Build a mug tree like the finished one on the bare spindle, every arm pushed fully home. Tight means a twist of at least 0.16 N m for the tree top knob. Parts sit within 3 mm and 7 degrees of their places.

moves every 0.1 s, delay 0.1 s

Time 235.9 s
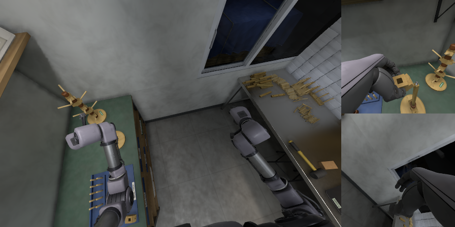C564 R595654321534590527472482594043t515518624i523576625m505576625r489540566l473538559e622632214 L390646290480588543590500543029t515476624i522432625m505432625r488457556l472460551e450649219

L496500509
L491501518501499500500
L488500525
L489501524
L491501521
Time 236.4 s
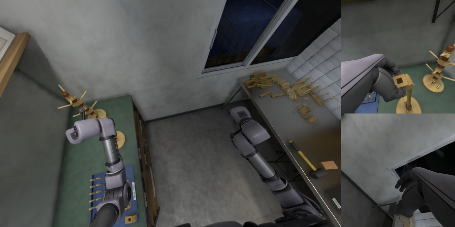C564 R595654321534590527472482594043t515518624i523576625m505576625r489540566l473538559e622632214 L387646297480588543590499543029t515476624i522432625m505432625r488457556l472460551e447648223

L493501515
L496502508
L498504503
L500509500
L500513500
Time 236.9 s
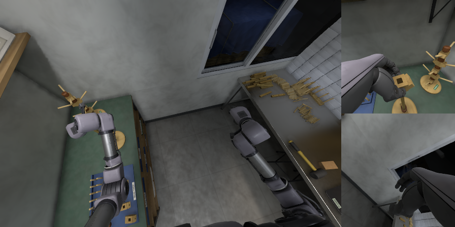C564 R595654321534590527472482594043t515518624i523576625m505576625r489540566l473538559e622632214 L384647303480588543590499543029t515476624i522432625m505432625r488457556l472460551e445645228

L500514500
L500511500
L500507500
hold
hold
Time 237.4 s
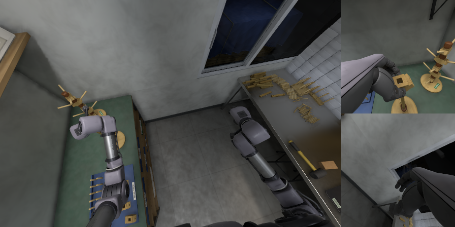C564 R595654321534590527472482594043t515518624i523576625m505576625r489540566l473538559e622632214 L384653303480588543590499543029t515476624i522432625m505432625r488457556l472460551e445646226

hold
L500514500500499500500
L500529500
L501546500
L500553500
L500558500
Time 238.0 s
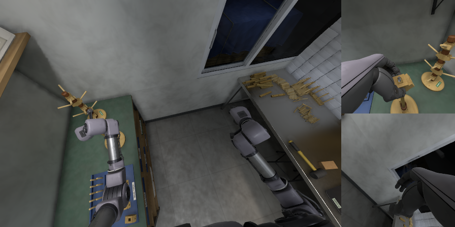C564 R595654321534590527472483594043t515518624i523576625m505576625r489540566l473538559e622632214 L384663303480588543590499544029t515476624i522432625m505432625r488457556l472460551e446648222

L500559500501499501500
L500560500
L500557500500499500500
L500553500
L500544500
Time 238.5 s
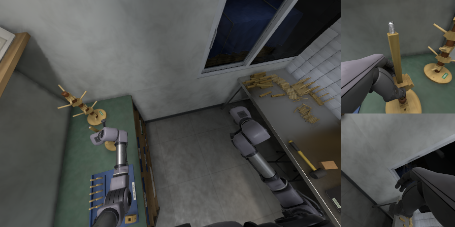C564 R595654321534590527472482594043t515518624i523576625m505576625r489540566l473538559e622632214 L384694303478588543589500545029t515476624i522432625m505432625r488457556l472460551e448649218

L500534500
L500522500t502486497i499508499m500506499
L500511500t501495499i500503499m500502499
Lt500501500i500499500m500499500
hold
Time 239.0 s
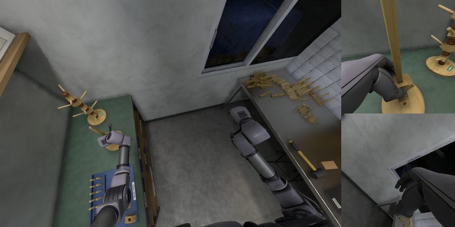C564 R595654321534590527472482594043t515518624i523576625m505576625r489540566l473538559e622632214 L384709303478588543589500546029t515476624i522432626m505432625r488457556l472460551e447649221

Lt500501500i500499500m500499500
Li500499500m500499500
Lt500503500i500497500m500497500
Lt500506500i501494500m500494500r500501503l500501502
Lt500504500m500495500r500501505l501502505
Lr500501505l501503506
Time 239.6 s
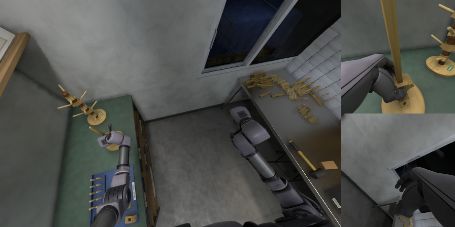C564 R595654321534590527472482594043t515518624i523576625m505576625r489540566l473538559e622632214 L384709303478588543589500545038t515480624i523428626m505427625r488457556l472460551e447649221

Lr500501505l500502505
Lr500501505l500500504
Lr500502504
Lr500501503
Ll500500501
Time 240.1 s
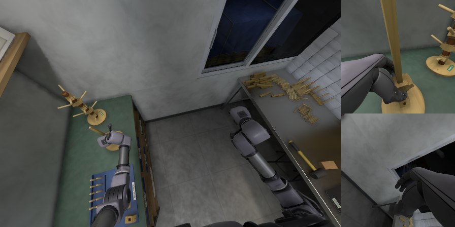C564 R595654321534590527472482594043t515518624i523576625m505576625r489540566l473538559e622632214 L384709303478588543589500545043t515483624i523424625m505424625r489459565l473462558e447649221

L500498499
L503489495
L505480489
L508478480500499500500
L508484473500498500500
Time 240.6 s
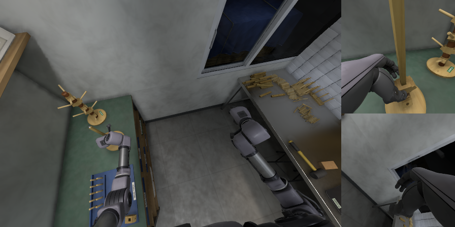C564 R595654321534590527472482594043t515518624i523576625m505576625r489540566l473538559e622632214 L385704300478588543589500546043t515483624i523424625m505424625r489460566l473462559e448650217

L511492460500497500500
L513498449500496500500
L514505442500495500500
L513509443500495500500
L513514443500495500500
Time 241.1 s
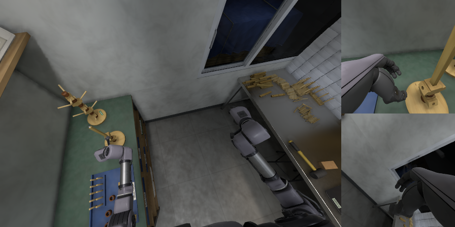C564 R595654321534590527472483594043t515518624i523576625m505576625r489540566l473538559e622632214 L392702277476588541586499551043t515483624i523424625m505424625r489460566l473462559e454654197

L513517443499495500500
L512518444499496500500
L512518447500496501500
L512519445500496501500
L513518446500496500500
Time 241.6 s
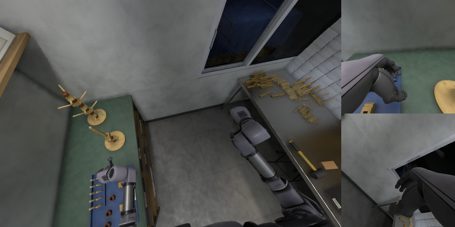C564 R595654321534590527472483594043t515518624i523576625m505576625r489540566l473538559e622632214 L398710248472588539582500558043t515483624i523424625m505424625r489460566l473462559e461651173

L512517445500496500500
L513517445500496500500
L513518445500495500500
L513518444500495500500
L513518444499496500500
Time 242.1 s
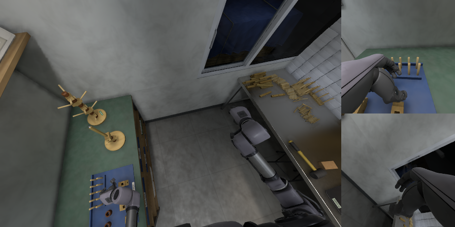C564 R595654321534590527472483594043t515518624i523576625m505576625r489540566l473538559e622632214 L405719220469588537577500564043t515483624i523424625m505424625r489460566l473462559e466644153

L513517446499496500500
L511513456
L508510467500497500500
L504505483
L501502494
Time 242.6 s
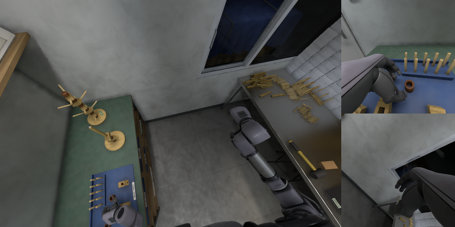C564 R595654321534590527472483594043t515518624i523576625m505576625r489540566l473538559e622632214 L411726197467588534573501568043t515483624i523424625m505424625r489460566l473462559e469635141

L500500500
hold
hold
L495507505
L490515510500500499500
L487520514
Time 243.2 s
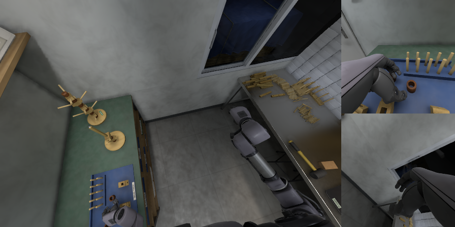C564 R595654321534590527472483594043t515518624i523576625m505576625r489540566l473538559e622632214 L410727197467588534573501568043t515483624i523424625m505424625r489460566l473462559e469636141

L488521512t500498500i500502500m500501500
L490521510t500495500i500505500m500504500
L492517507t500495500
L496510504t500495500i499505500m500504500
L499504501t500496500i499505500m500504500
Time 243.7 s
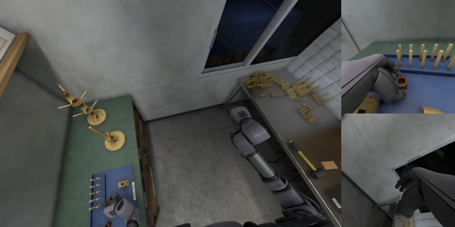C564 R595654321534590527472482594043t515518624i523576625m505576625r489540566l473538559e622632214 L404737203467588535573500568036t515479624i523428625m505427625r489460566l473462559e463642150

Lt500496500i499505500m500504500
Lt500496500i499506500m500504500
Lt500501500i500501500m500504501
Lm500504500
L500498500m500505500
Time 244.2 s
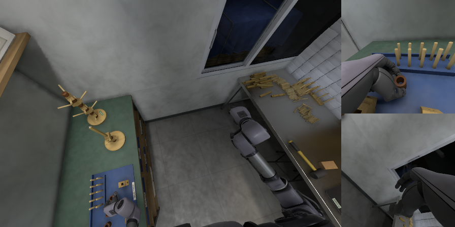C564 R595654321534590527472482594043t515518624i523576625m505576625r489540566l473538559e622632214 L404738203468588534573500568028t515476625i522433626m505433625r489460566l473462559e462643150

L501490500t500497499i500503499m500501499
L500481501t501490498i500505499m500502499r500500499l500500499
L498477508500502500500t501487498i499506499m500502499r500500497l500500497
L495475518500503500500t501487497i499507498m500504498
L492470529500505500500t501487497i499508498m500505498r500500497
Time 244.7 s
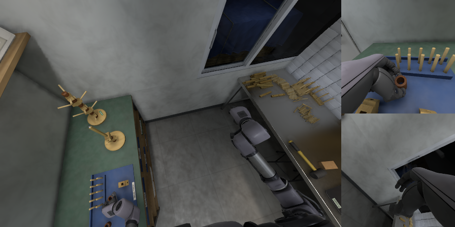C564 R595654321534590527472483594043t515518624i523576625m505576625r489540566l473538559e622632214 L404732204468588534574500568026t515476624i522433626m505435625r489460565l473462558e463641147

L490464536500507501500i499509498m500506498r500500497l500500498
L490459540500508501500l500500498
L491458540500508500500t502486497r500500497l500500498
L492456540500509500500t502485496i499509497m500506498r500500497l500500498
L491456540500509500500l500499498
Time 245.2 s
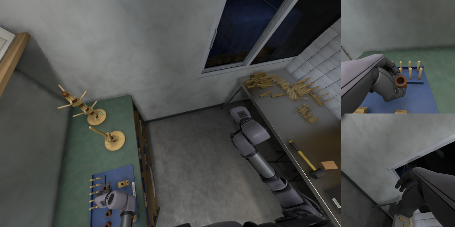C564 R595654321534590527472482594043t515518624i523576625m505576625r489540566l473538559e622632214 L400714222472588538581500559025t515475624i522434626m505436625r489460561l473462555e461642149

L492458540500508500500t502483496i499510497r500499497l500499498
L491459541500508500500m500507498l500499498
L491460542500509500500
L490460543501509500500r500499499l500499499
L491460543501509500500m500507497
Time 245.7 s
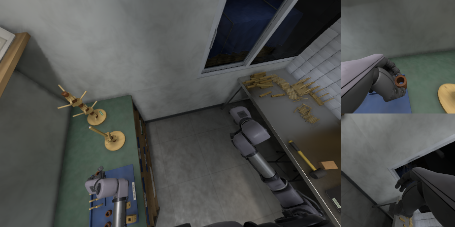C564 R595654321534590527472482594043t515518624i523576625m505576625r489540566l473538559e622632214 L395692243479589541589500545025t515475624i522434625m505436625r488459557l473461552e456647158

L491459543500508500500r500498499l500499499
L491459544500509500500
L491460542500509500500
L491460542500509500500
L492459544500509500500
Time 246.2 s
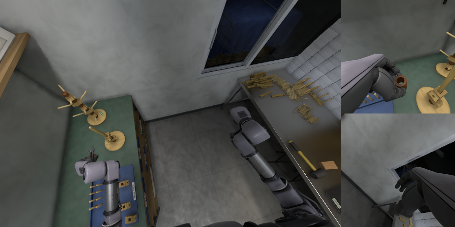C564 R595654321534590527472482594043t515518624i523576625m505576625r489540566l473538559e622632214 L390671265486588545595500531025t515475624i522434625m505436625r488457556l472460551e448652177

L492460544500509500500
L492460542501508500500
L494466534501507500500
L496475524500505501500
L498487512500503501500
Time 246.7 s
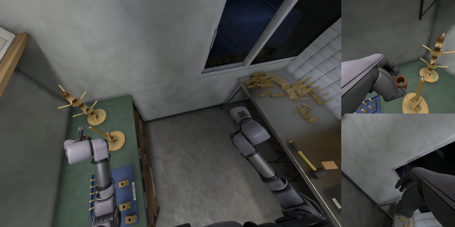C564 R595654321534590527472482594043t515518624i523576625m505576625r489540566l473538559e622632214 L387651286493588547599499517025t515475624i522434625m505436625r488457556l472460551e439652202

hold
hold
L500500500
hold
hold
L499500509499500499500
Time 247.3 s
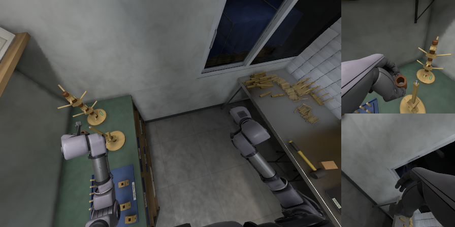C564 R595654321534590527472482594043t515518624i523576625m505576625r489540566l473538559e622632214 L386648289493588547599500514025t515475624i522434625m505436625r488457556l472460551e438651206

L497500519498500500500
L496499526498500500500
L496500526498500500500
L497500521
L498500515
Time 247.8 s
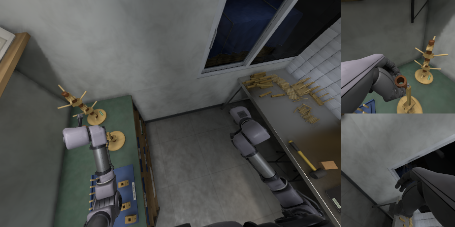C564 R595654321534590527472482594043t515518624i523576625m505576625r489540566l473538559e622632214 L384648298494589544599500514025t515475624i522434625m505436625r488457556l472460551e438649216

L499502508
L499504503
L500509501
L500513500
L500514500
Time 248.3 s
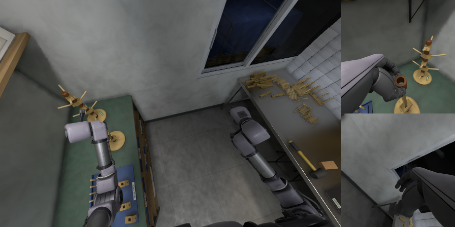C564 R595654321534590527472482594043t515518624i523576625m505576625r489540566l473538559e622632214 L384649302494590544599500514025t515475624i522434625m505436625r488457556l472460551e439648219

L500511500
L500507500
hold
hold
hold
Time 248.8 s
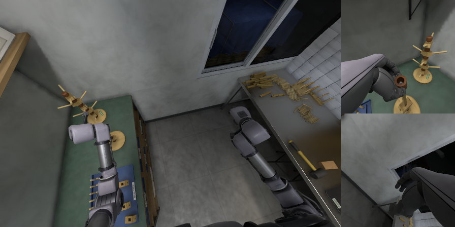C564 R595654321534590527472482594043t515518624i523576625m505576625r489540566l473538559e622632214 L384654302494590544599500514025t515475624i522434625m505436625r488457556l472460551e440649217

L500511500
L500524500
L500538500
L500546500
L500551500
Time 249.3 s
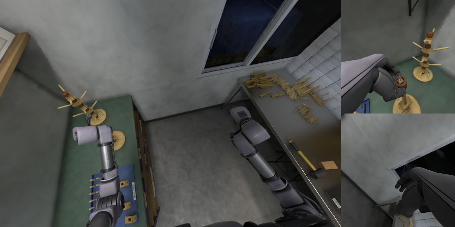C564 R595654321534590527472482594043t515518624i523576625m505576625r489540566l473538559e622632214 L384663303494590544599500514025t515475624i522434625m505436625r488457556l472460551e441650214

L500553500t503482495i499510497m500506498
L500551500
L500551500
L500543500
L500535500
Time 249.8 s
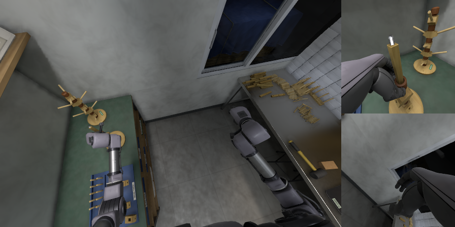C564 R595654321534590527472482594043t515518624i523576625m505576625r489540566l473538559e622632214 L384689303494590544599500514025t515475624i522434625m505436625r488457556l472460551e444651209

L500525500
L500518500t502487497i499508498m500504498
L500509500t500496499i500503499m500502499
Lt500501500i500499500m500499500
hold
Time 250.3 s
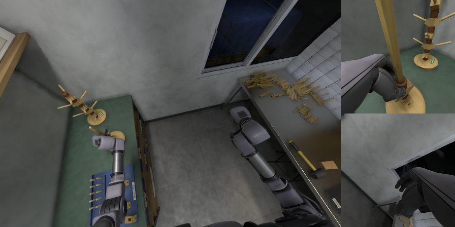C564 R595654321534590527472482594043t515518624i523576625m505576625r489540566l473538559e622632214 L384702302494590544599500514026t515475624i522434625m505436625r488457556l472460551e444651210

Lt500501500i500499500m500499500
Li500499500m500499500
Lt500503500i500497500m500497500
Lt500506500i501493500m500491500r500501503l500501502
Lt500506500i501493500m500491500r500503506l501502505
Lt500503500m500493500r500503506l501502507
Lr500502507
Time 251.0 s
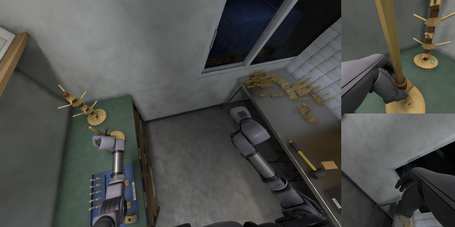C564 R595654321534590527472482594043t515518624i523576625m505576625r489540566l473538559e622632214 L384702302494590544599500514040t515482624i523426625m505427625r488458558l473461553e444651210

Ll500500504
hold
Lr500500502
hold
hold
L501489495
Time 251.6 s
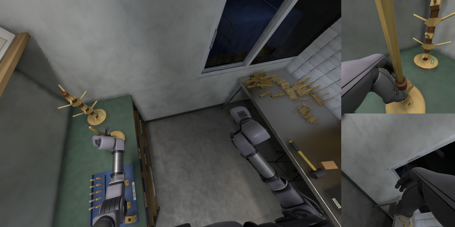C564 R595654321534590527472482594043t515518624i523576625m505576625r489540566l473538559e622632214 L384702302494590544599500514043t515482624i523424625m505424625r489460566l473462559e444651210

L501478489
L502477482499503500500
L503484478499507500500
L506492473500513499500
L508496470500518499500
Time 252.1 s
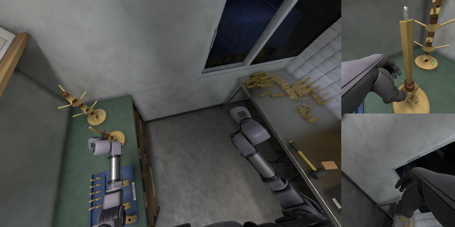C564 R595654321534590527472482594043t515518624i523576625m505576625r489540566l473538559e622632214 L385693295497590544600500507043t515482624i523424625m505424625r489460566l473462559e444653202

L509501470500520500500
L509505471500520500500
L509511470501520499500
L509514468501521499500
L509518466501520499500
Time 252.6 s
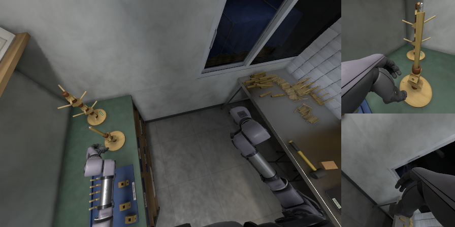C564 R595654321533590527472483594043t515518624i523576625m505576625r489540566l473538559e622632214 L391696279512590543596500473043t515482624i523424625m505424625r489460566l473462559e438651177

L509520466501520498500
L509520465501520497500
L509520464500520497500
L509519465500520497500
L509519466500520497500
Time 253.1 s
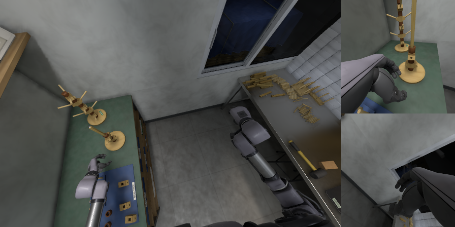C564 R595654321533590527472483594043t515518624i523576625m505576625r489540566l473538559e622632214 L396705261530589536581497441043t515482624i523424625m505424625r489460566l473462559e429641156

L509518467501520498500
L509518468501520499500
L509519466500519500500
L508520464500518500500
L509520463500516500500
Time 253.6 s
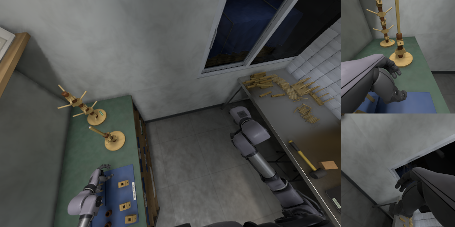C564 R595654321534590527472483594043t515518624i523576625m505576625r489540566l473538559e622632214 L402715244542588524556496417043t515482624i523424625m505424625r489460566l473462559e419631146

L510519464500516500500
L512516466500515501500
L512513468500513501500
L510508474501510501500
L507505482501507501500
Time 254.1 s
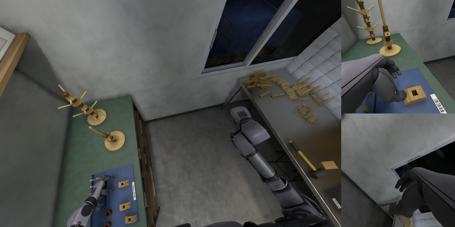C564 R595654321534590527472483594043t515518624i523576625m505576625r489540566l473538559e622632214 L408724226545588514533498406043t515482624i523424625m505424625r489460566l473462559e412623142

L503502491501504501500
hold
hold
hold
L507508501501501500500
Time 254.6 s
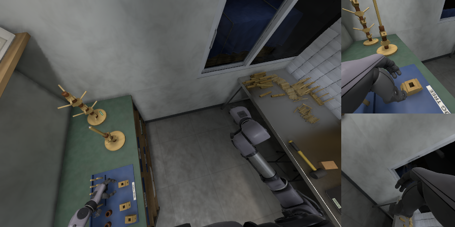C564 R595654321534590527472482594043t515518624i523576625m505576625r489540566l473538559e622632214 L409724222545589513529499404043t515482624i523424625m505424625r489460566l473462559e410621142

L513516502501502500500
L518522503501502500500
L517523503501502500500t500498500i500502500m500502500
L514521503t500495500i500505500m500505500
L511518503
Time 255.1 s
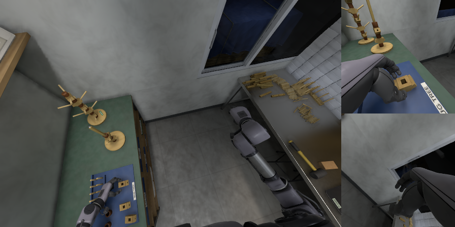C564 R595654321534590527472482594043t515518624i523576625m505576625r489540566l473538559e622632214 L416733223545588513526501403042t515482624i523425625m505425625r489460566l473462559e418629144

L506511502t500495500i500505500m500505500
Lt500496500i499505500m500505500
L499500499t500496500i499505500m500505500
Lt500499500i500501500m500501500
Lt501492498i500503499m500502499r500500499l500500499
